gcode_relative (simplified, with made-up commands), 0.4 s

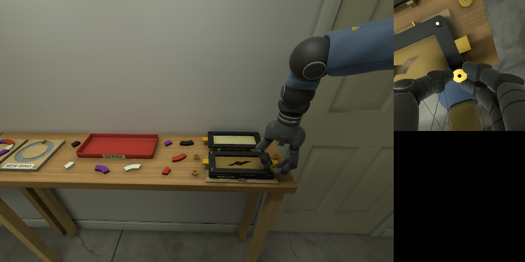R 606 -244 948, -1 0 -100, -43 -90 0, 12, tips 0 -21 176, 15 14 177, -15 13 178. Base. Head 2 35. Camera 144 -3 1414, 82 3 -58, 3 -100 0

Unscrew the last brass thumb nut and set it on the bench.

G91 G1 X-0.3 Y0.6 Z0.1 A0.1 B-0.3 C41.2 S0.0
